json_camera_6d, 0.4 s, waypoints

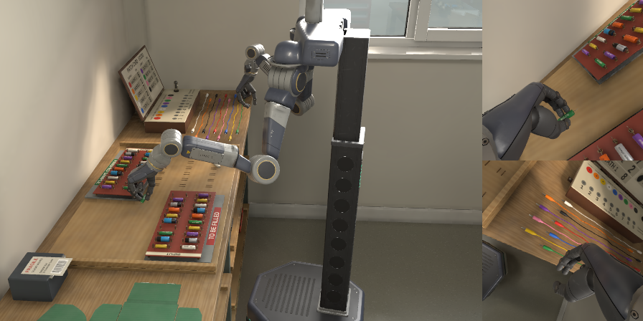R 44 -259 2386, 42 85 31, -87 29 39, 20, tips 15 30 124, 24 64 125, 6 64 125, -10 40 66, -21 39 59. L -319 117 1716, 1 89 45, 99 7 -16, 8, tips 14 -35 124, 23 -58 125, 6 -58 125, -10 -42 59, -22 -40 53. Base. Camera 965, -1 -90 -44
{"right": {"position": [0.044, -0.259, 2.386], "rotation": [-0.246, 0.432, -0.868, -0.873, 0.291, 0.392], "gripper": 0.020, "thumb": [0.015, 0.030, 0.124], "index": [0.024, 0.064, 0.125], "middle": [0.006, 0.064, 0.125], "ring": [-0.010, 0.040, 0.066], "little": [-0.021, 0.039, 0.059]}, "left": {"position": [-0.319, 0.117, 1.716], "rotation": [0.172, -0.444, 0.879, 0.985, 0.070, -0.157], "gripper": 0.008, "thumb": [0.014, -0.035, 0.124], "index": [0.023, -0.058, 0.125], "middle": [0.006, -0.058, 0.125], "ring": [-0.010, -0.042, 0.059], "little": [-0.022, -0.040, 0.053]}, "base": [0.000, 0.000, 0.000]}

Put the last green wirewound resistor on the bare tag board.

{"right": {"position": [0.044, -0.259, 2.386], "rotation": [-0.246, 0.431, -0.868, -0.873, 0.291, 0.392], "gripper": 0.020, "thumb": [0.015, 0.029, 0.124], "index": [0.024, 0.065, 0.125], "middle": [0.006, 0.065, 0.126], "ring": [-0.010, 0.040, 0.066], "little": [-0.021, 0.039, 0.059]}, "left": {"position": [-0.286, 0.101, 1.746], "rotation": [0.583, -0.367, 0.725, 0.812, 0.256, -0.524], "gripper": 0.000, "thumb": [0.014, -0.040, 0.122], "index": [0.023, -0.056, 0.124], "middle": [0.006, -0.056, 0.124], "ring": [-0.010, -0.042, 0.059], "little": [-0.021, -0.040, 0.053]}, "base": [0.000, 0.000, 0.000]}
